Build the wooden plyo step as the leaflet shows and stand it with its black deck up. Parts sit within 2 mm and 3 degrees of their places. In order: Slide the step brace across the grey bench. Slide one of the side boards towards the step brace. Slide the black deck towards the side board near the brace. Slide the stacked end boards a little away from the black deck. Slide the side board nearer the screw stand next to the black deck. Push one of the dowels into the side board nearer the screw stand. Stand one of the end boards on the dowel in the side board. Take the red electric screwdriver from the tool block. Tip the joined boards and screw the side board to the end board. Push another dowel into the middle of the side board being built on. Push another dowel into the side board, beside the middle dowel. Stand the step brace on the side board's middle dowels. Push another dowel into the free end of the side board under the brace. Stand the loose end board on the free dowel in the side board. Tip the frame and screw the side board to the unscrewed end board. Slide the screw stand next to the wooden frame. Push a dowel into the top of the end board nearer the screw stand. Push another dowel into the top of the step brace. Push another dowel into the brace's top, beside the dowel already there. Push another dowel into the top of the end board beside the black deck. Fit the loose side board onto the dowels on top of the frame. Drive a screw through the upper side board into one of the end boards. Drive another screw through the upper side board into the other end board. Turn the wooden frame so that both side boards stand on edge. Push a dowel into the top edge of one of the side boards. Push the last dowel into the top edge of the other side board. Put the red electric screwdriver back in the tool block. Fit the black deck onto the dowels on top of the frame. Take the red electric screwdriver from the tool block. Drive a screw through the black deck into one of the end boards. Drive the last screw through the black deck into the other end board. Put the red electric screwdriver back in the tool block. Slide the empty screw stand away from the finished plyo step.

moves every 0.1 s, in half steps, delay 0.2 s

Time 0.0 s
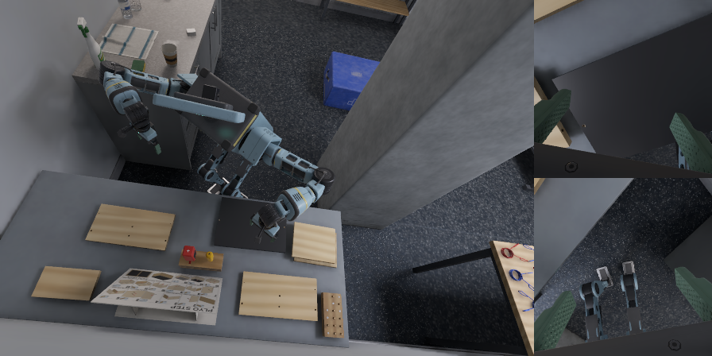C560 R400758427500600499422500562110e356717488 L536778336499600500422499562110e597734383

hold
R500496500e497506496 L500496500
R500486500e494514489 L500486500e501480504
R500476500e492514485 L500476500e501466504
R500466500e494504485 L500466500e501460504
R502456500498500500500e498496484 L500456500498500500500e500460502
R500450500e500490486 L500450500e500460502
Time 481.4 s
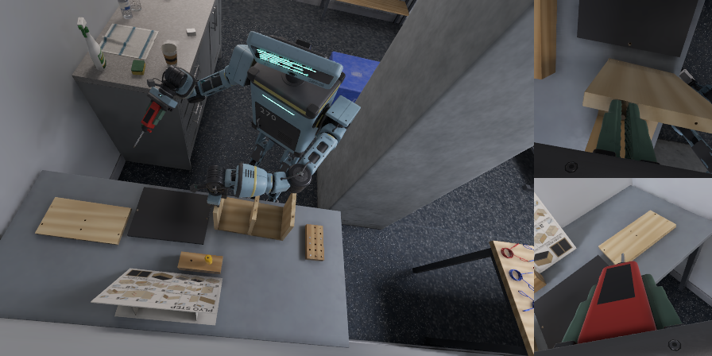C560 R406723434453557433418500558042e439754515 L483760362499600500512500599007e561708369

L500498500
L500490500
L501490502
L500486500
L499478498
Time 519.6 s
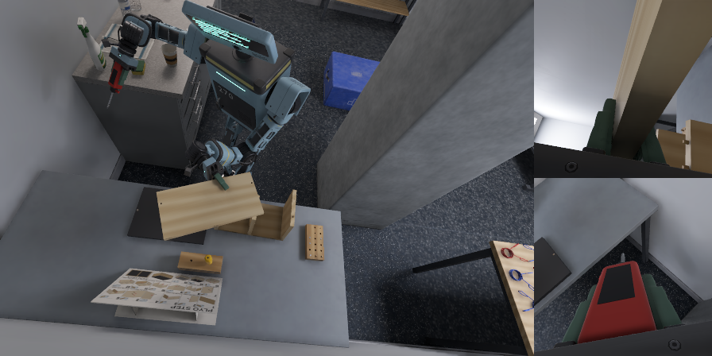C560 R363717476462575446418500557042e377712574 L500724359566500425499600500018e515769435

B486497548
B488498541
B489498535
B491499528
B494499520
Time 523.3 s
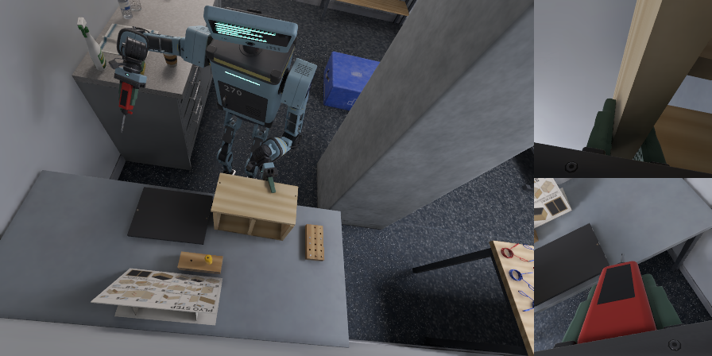C560 R380717450478575437406500533042e368712548 L547752372525502403500600502018e578785477

hold
L504504504496502504500
L506510506496502506500
L509514507
L506512506496500504500
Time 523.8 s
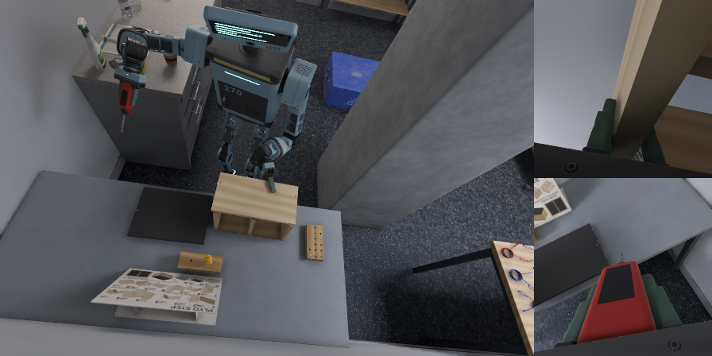C560 R380717450478575437406500533042e368712548 L547754373524502403499600501018e580785479

L502506504
hold
L500496502496500504500
hold
hold
L500498500496498502500
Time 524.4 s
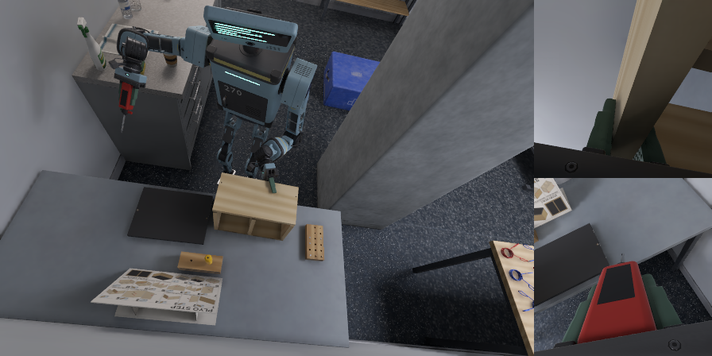C560 R380717450478575437406500533042e368712548 L548756374524501403498600501018e581785481

L500500500
L500502502
L500504502
L500506502
L500506500
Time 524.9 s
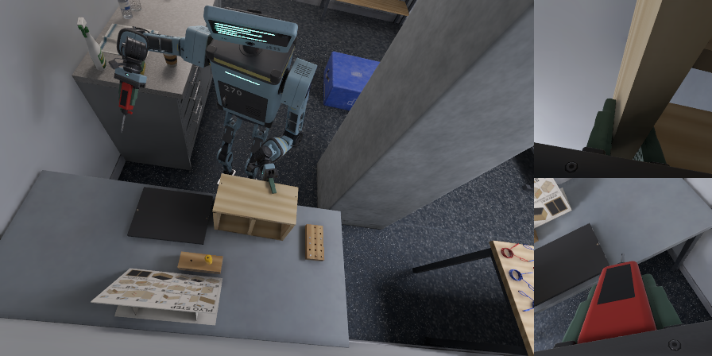C560 R380717450478575437406500533042e368712548 L548757374525501403499600500018e580785481

hold
hold
hold
hold
L500502500502500500524
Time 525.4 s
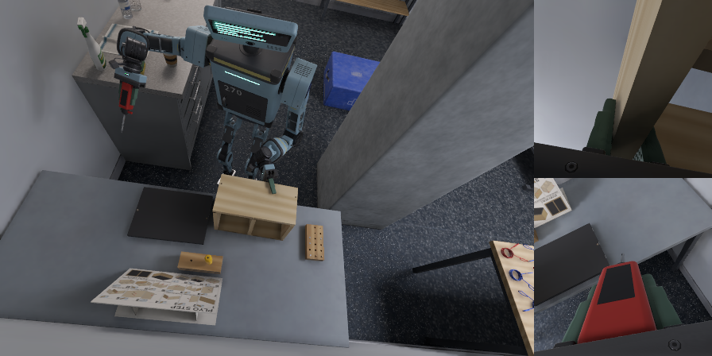C560 R380717450478575437406500533042e368712548 L548758374525499403498600499018e580785482

L500498500500500500500
L502496500
L500496504
L496498522e505500512
L489500543e504502528
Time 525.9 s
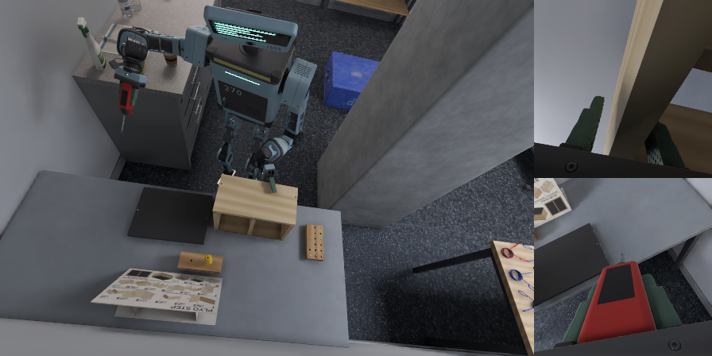C560 R380717450478575437406500533042e368712548 L548758374525499403498600499042e580785482

L485502565e499502548
L479500578e498502560
L483498569
L488500553
L494500528
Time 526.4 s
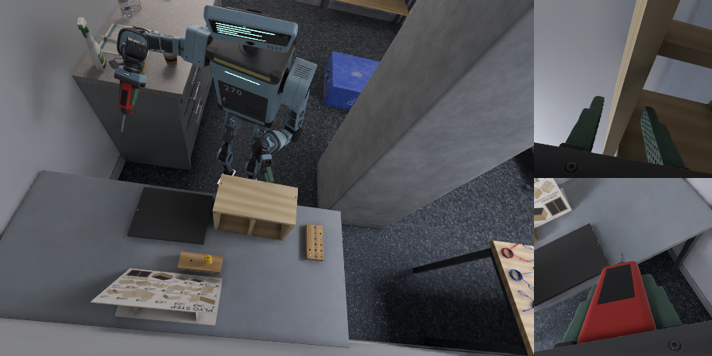C560 R380717450478575437406500533042e368712548 L544758389525500403498600499042e581785492

hold
hold
hold
hold
hold
L500500500
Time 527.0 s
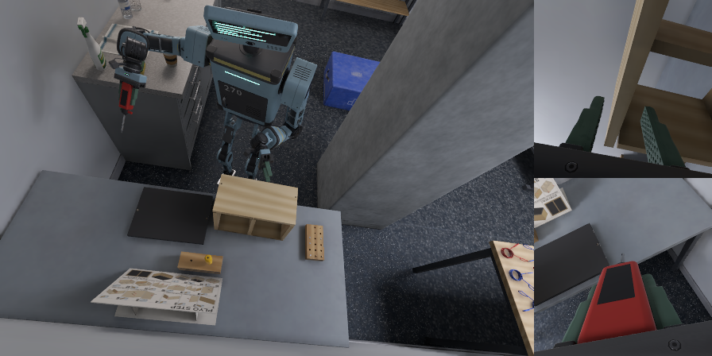C560 R380717450478575437406500533042e368712548 L543758394525499403499600499042e580785498

L500502498
hold
L500500500
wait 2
L502472498487498493472
L504440498475494486500
L504412498464490478500e503502462
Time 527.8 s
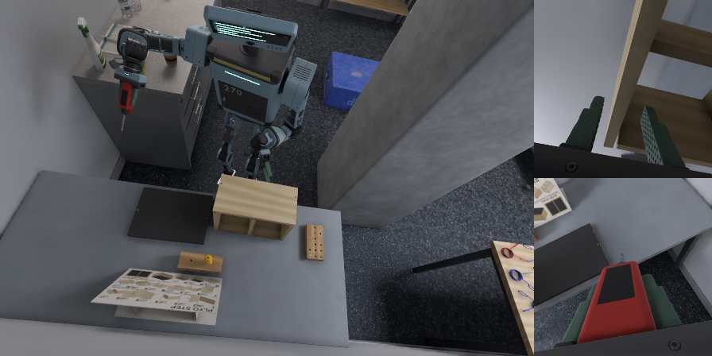C560 R380717450478575437406500533042e368712548 L543757394525498403499600498041e581785497

L504392500456488473500e508500449
L503386508452486471500e510498445
L499388518450484473500e512494443
L496392528448484474500
L493398537448486476500
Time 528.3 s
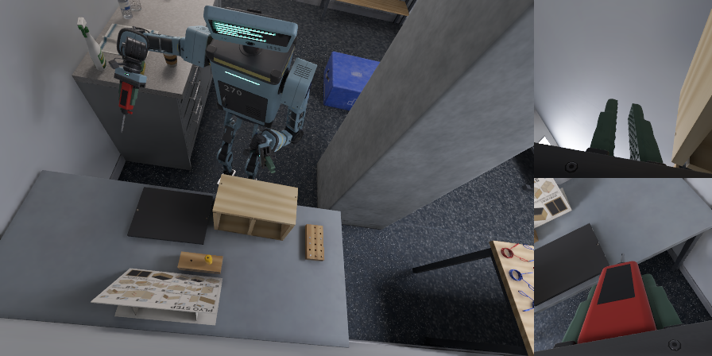C560 R380717450478575437406500533042e368712548 L544730395530456415524589462014e582785484

L491406545448484478500
L490412551446484478500
L484422557446486478500
L482432559446486480500
L482442561445486482500
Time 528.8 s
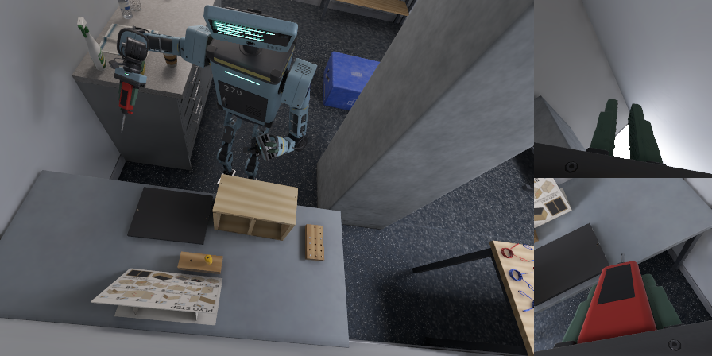C560 R380717450478575437406500533042e368712548 L541704406525416453549553431014e588780468

L480450564445486482500
L478464562445488482500e537452425
L478474562445488482500e541442421
L480486554445488482500e539436425
L479496546445490482500e531434432
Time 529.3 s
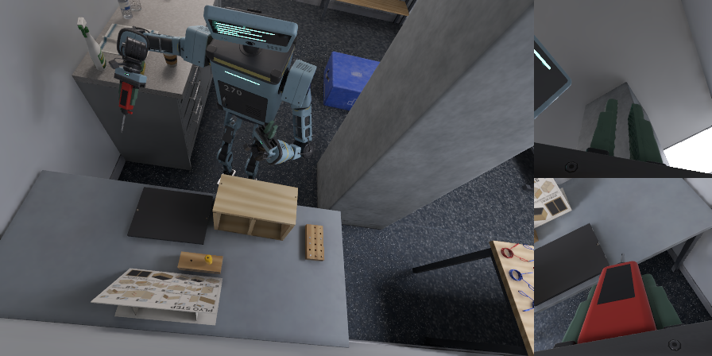C560 R380717450478575437406500533042e368712548 L536691422513401499563509423014e593773453

L478504534445492482500e527428434
L479512520443492482500e522426438
L484520499445492482500e514424441
L485526483445494484500e506420441
L486530477443494484500e496424446
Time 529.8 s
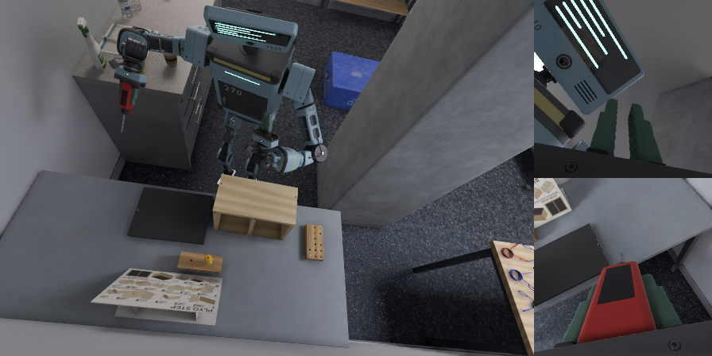C560 R380717450478575437406500533042e368712548 L529690433493417555567455441014e603750431

L484534477443494484500e487438459
L482540479445494482500e484450467
L483544481445492482500e490440469
L484550479445492482500e494438470
L488552477445492482500e496438476
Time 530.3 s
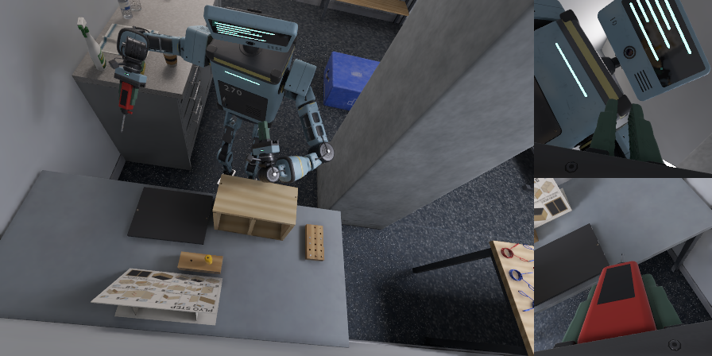C560 R380716450478574437406500533042e368712548 L525699427479454586560425474014e600736422

L490558471444492480500e497442480
L491558465444492478500e497438484
L493562456446490476500e495442486
L498558448446490478500e495440488
L504558442446492478500e493450490
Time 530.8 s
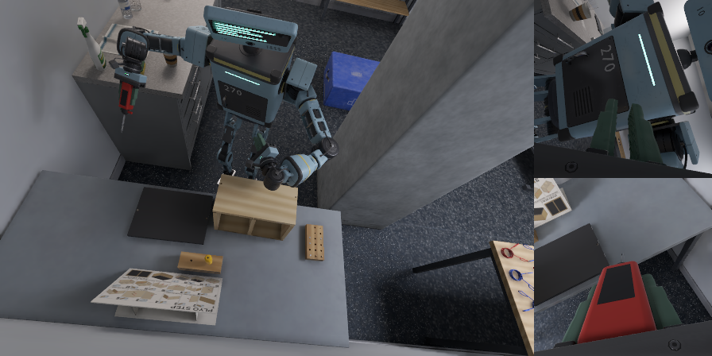C560 R380717450478575437406500533042e368712548 L521716419468513594543414527014e599716415

L507556435444492476500
L509554429446492476500
L510550421446494476500
L514544417446494476500
L516540411444494476500
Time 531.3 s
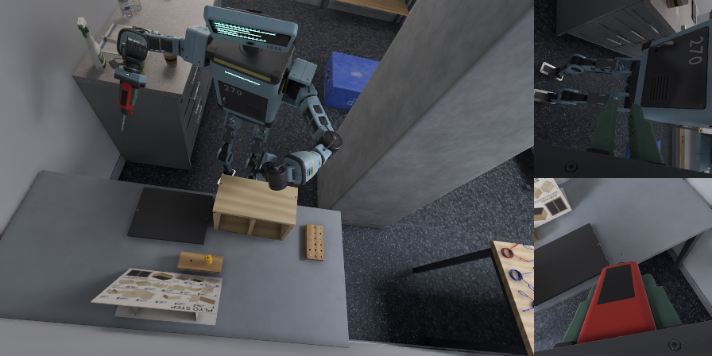C560 R380717450478575437406500533042e368712548 L522732401470564571521432570014e596705412

L517534407444498476500
L517526405446500476500
L517516401444502476500
L517512403446502476500
L513526425459502481500
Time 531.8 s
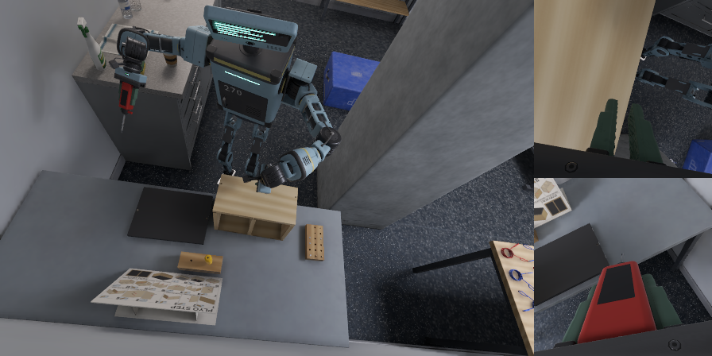C560 R380717450478575437406500533042e368712548 L526741375487595528508473596014e590698411

L508542449471502486500
L504552474485502493500
L499550492
L500542500
L500534502
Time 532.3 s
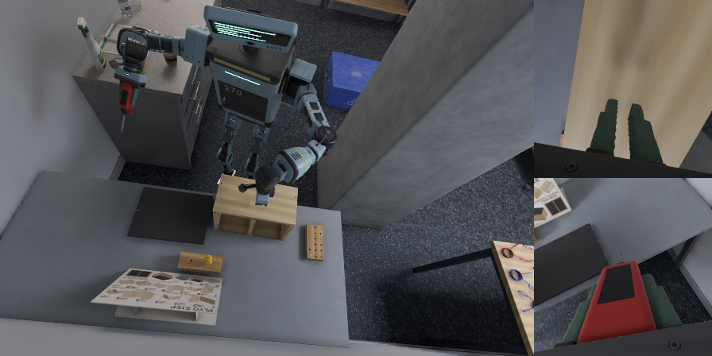C560 R380717450478575437406500533042e368712548 L529751360500600500508500600014e588700410

L500530500
L500532500
L500534502
hold
hold
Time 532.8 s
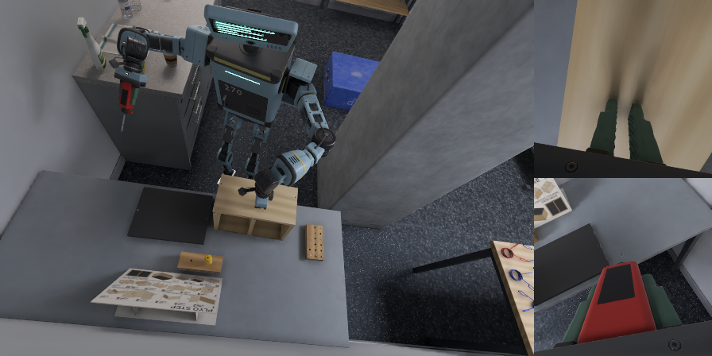C560 R380717451478574437406500533042e368712548 L529756360499600499508501600014e588701410

hold
L500542500
L500550500
L500550502
L500546502
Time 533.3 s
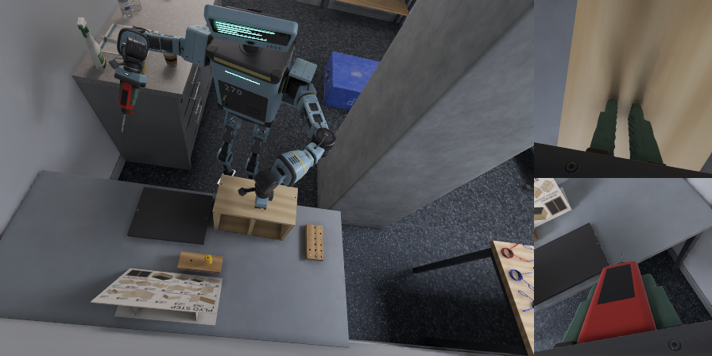C560 R380717451478575437406500533042e368712548 L529756360499600499508501600014e588702410

L500536500
L500522500
L500508502
L500496502
L500490502
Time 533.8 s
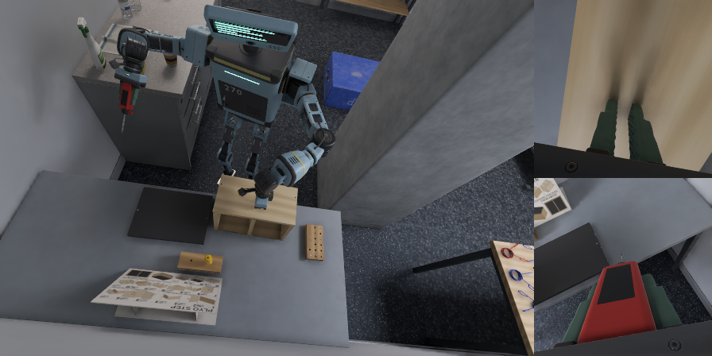C560 R380717450478575437406500533042e368712548 L529756360500600500508500600014e588702410

L500484502
L500472502
L500458500e496472500
L498448500
L498446500
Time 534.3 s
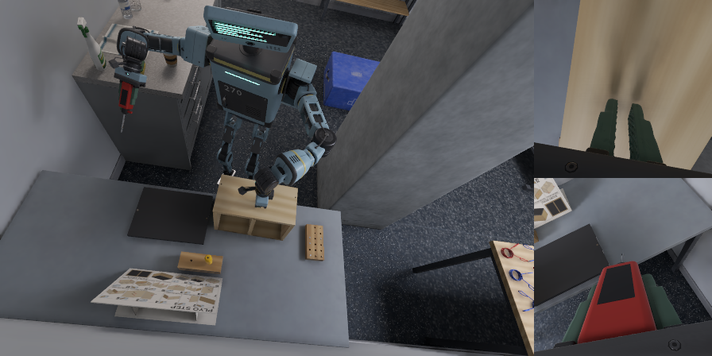C560 R380716450478574437406500533042e368712548 L529751360500600500508500600014e588698410

L500466500
hold
hold
hold
L500502502
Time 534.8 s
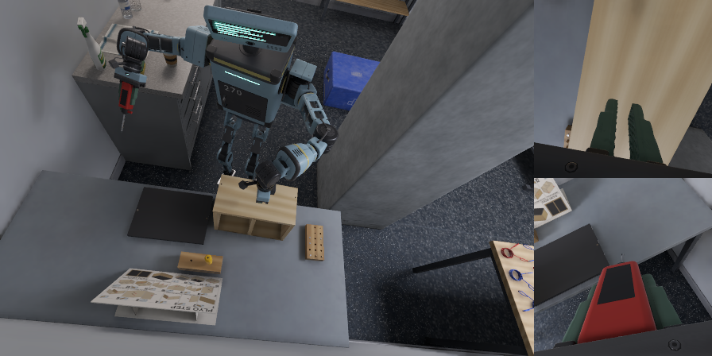C560 R380716450478575437406500533042e368712548 L529742360500600500508500600014e587694410

hold
L490504501
L470508500
L446514502
L424520503
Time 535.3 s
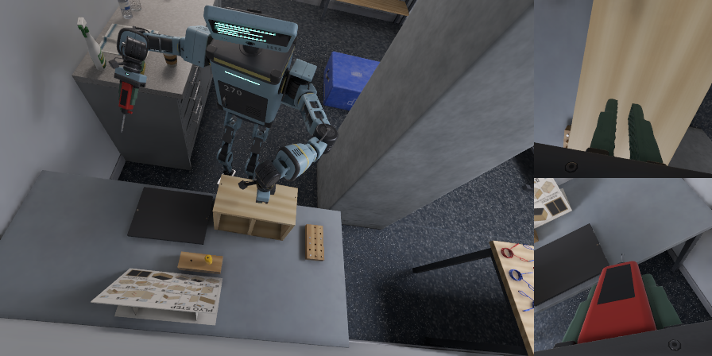C560 R380716450478574437406500533042e368712548 L527742361500600500508500600014e585695410

L410522504
L406522503498500500500
L410524504
L414524504
L432528503
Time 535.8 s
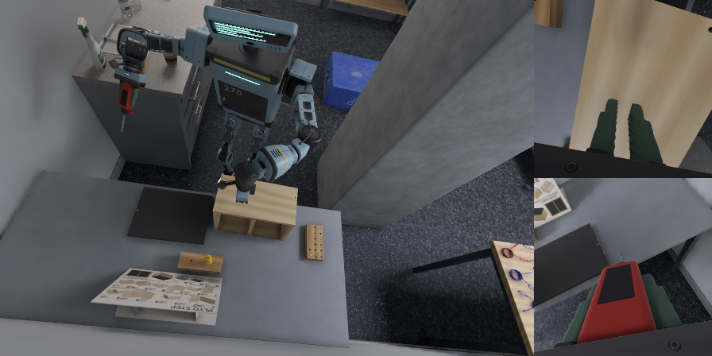C560 R380717450478575437406500533042e368712548 L504748362500600500508500600014e564697408

L462534501
L488536501
L498528500
L500526500
L500526500
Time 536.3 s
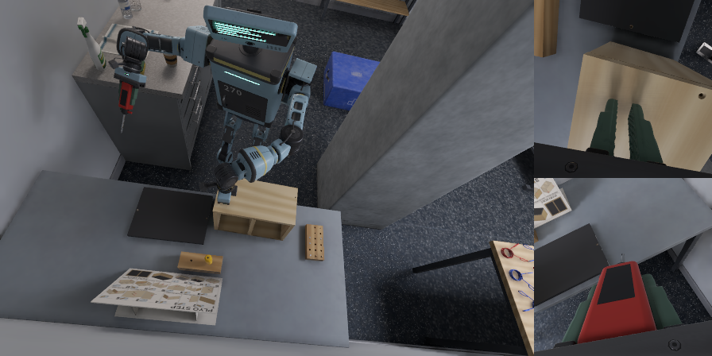C560 R380717450478575437406500533042e368712548 L492756362500600500508500600014e554701409

L500538500500500498500
L500548500
L500552500
hold
L500542500
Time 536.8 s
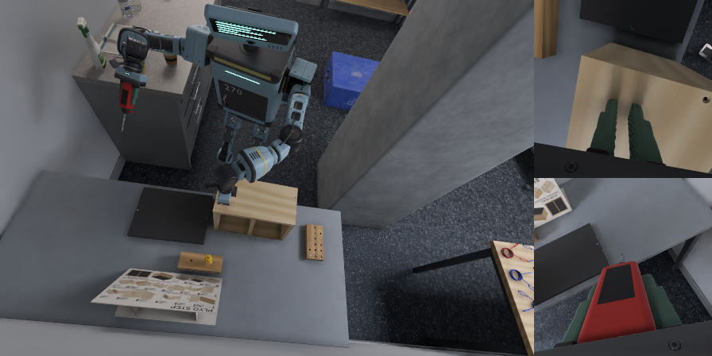C560 R381717451478574437406500533042e368712548 L492757362500600499508501600014e553702409

L500528500
L500514500
L500500500
L500492500
L500486500
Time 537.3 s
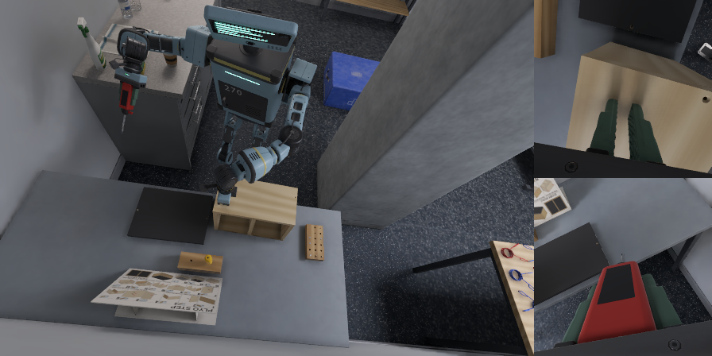C560 R380717450478575437406500533042e368712548 L492757362500600500508500600014e554702409

L508482499
L524482498
L546484495
L570492491
L588500492
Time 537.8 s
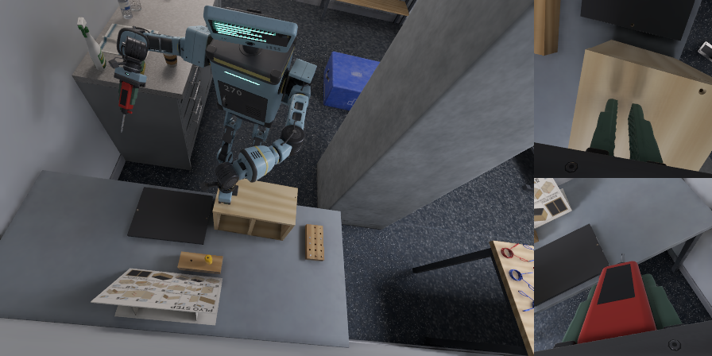C560 R380716450478574437406500533042e368712548 L496753362500600499508501600014e559699408

L594502491502500500500
L595502489
L593502489
L596502491
L596500491
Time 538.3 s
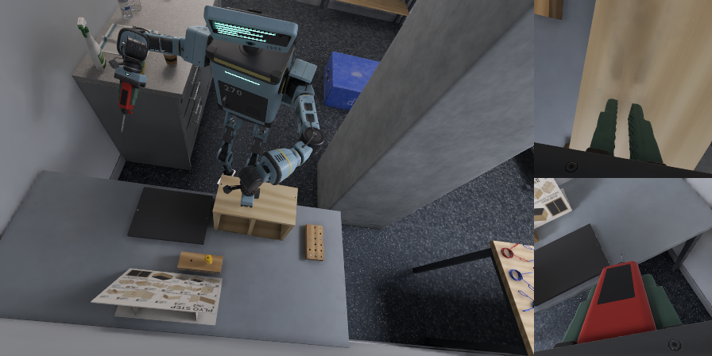C560 R380716450478574437406500533042e368712548 L520752359500600499508501600014e582699409

L595500489
L593500489
L589502490e554494520
L588502490
L572506493
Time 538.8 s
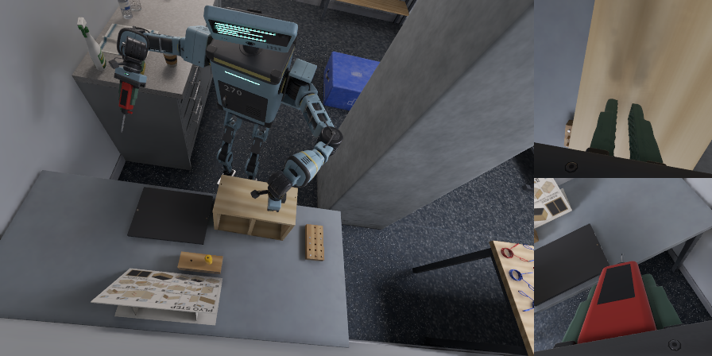C560 R380716450478575437406500533042e368712548 L546752356500600499508501600014e599699414

L544522497
L520528497
L506528498
L500526500
L500528500
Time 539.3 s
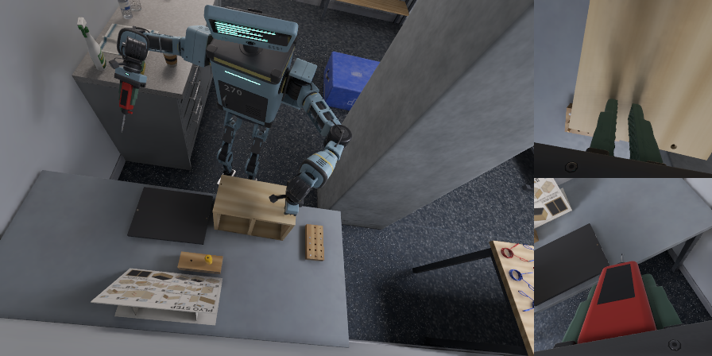C560 R380717450478575437406500533042e368712548 L559756354500600499508501600014e606701417

L500538500
L500550500
L500552500
hold
L500544500
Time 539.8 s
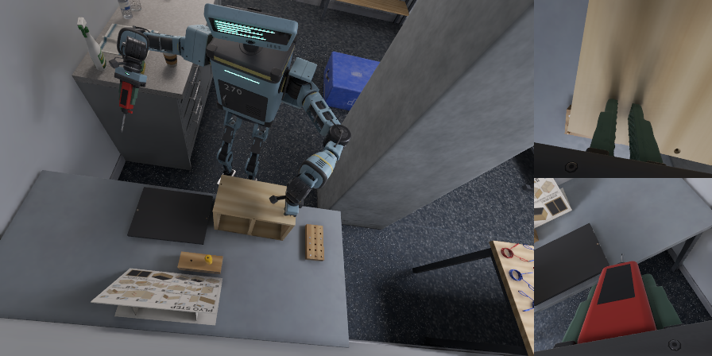C560 R380717451478574437406500533042e368712548 L559757354499600498508502600014e605702417

L500530500
L500514500502500498500
L500500500
L498492500
L498488500
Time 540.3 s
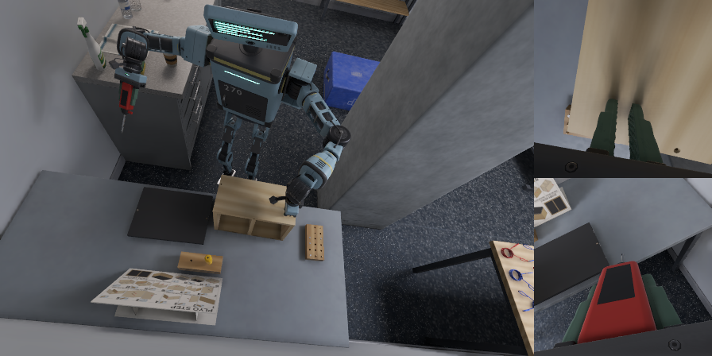C560 R380717450478575437406500533042e368712548 L559757354500600500508500600014e605702416

L498478502
L500464502
L500450500
L500442500
L500456500
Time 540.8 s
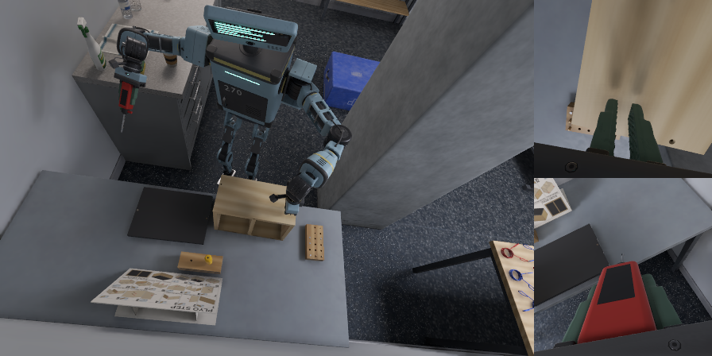C560 R380716450478574437406500533042e368712548 L559752354500600499508501600014e605700416

L500480500
hold
hold
hold
hold
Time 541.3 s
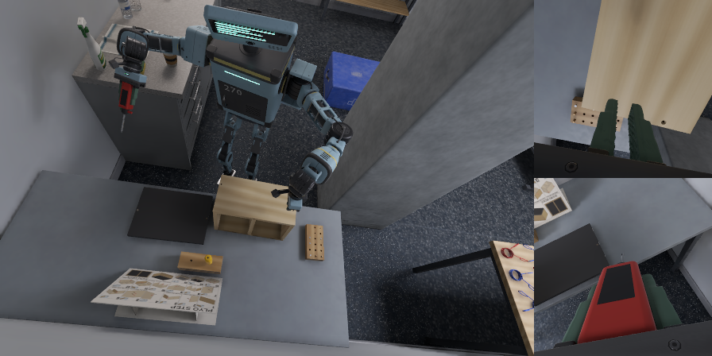C560 R380716450478575437406500533042e368712548 L559742354500600500508500600014e605696416

hold
L500504500
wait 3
L495500508500514500500
L489498517500530500500
L484494523498542500500
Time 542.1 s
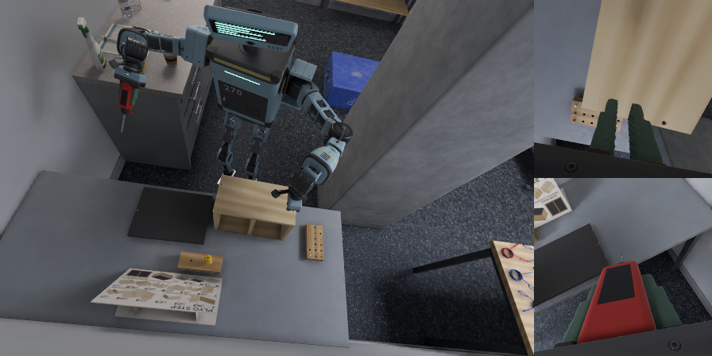C560 R380717450478575437406500533042e368712548 L559742355500600499512500599014e605696416

L480492527498550500500
L478492532498554500500
L478494534498556500500e515492507
L478494532498556500500
L476494532498556498500
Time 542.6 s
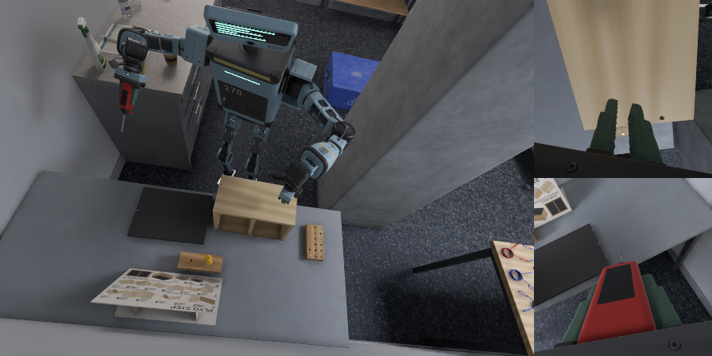C560 R380717450478575437406500533042e368712548 L554741362500600497552503586014e607696418

L478492532496556498500
L478496532496558498500
L476496534498558498500
L476498534498556498500
L478498532498556498500
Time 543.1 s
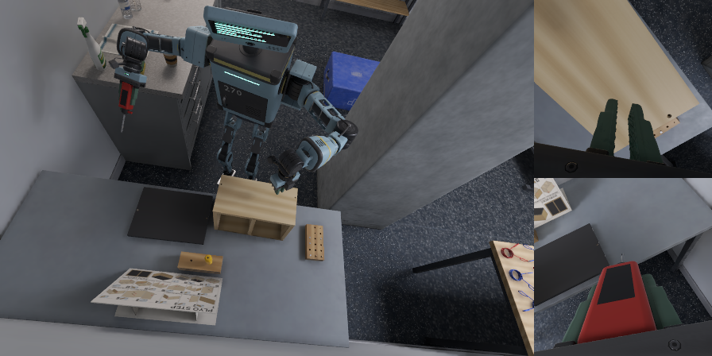C560 R380717450478575437406500533042e368712548 L547739372498600494591504540014e610695419

L478500532498556496500
L476500532496556496500
L476500532496556496500e500494502
L478502532498556496500
L476502532496556496500
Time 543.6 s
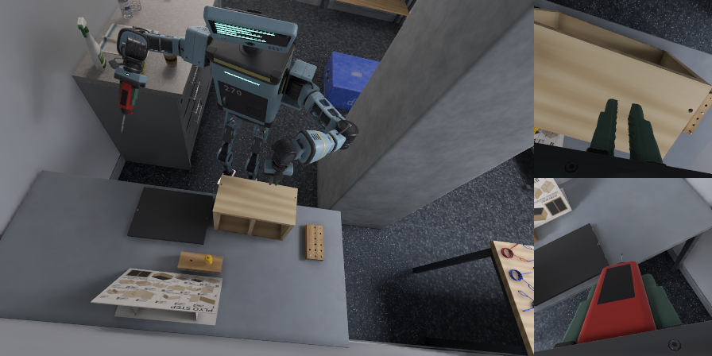C560 R380717450478575437406500533042e368712548 L541738380497600491600502493014e611695420

L476508532496556496500
L478504532496556496500
L478504532496556494500
L478506532496556494500
L478506532496554494500
